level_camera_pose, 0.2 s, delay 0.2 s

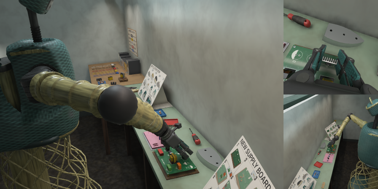R 173 714 1096, 62 77 15, 24 0 -97, 39. Camera 778, -2 34 94, 100 7 0
R543678524562577515524500403039

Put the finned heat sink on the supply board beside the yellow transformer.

R544679524562577515524500403054
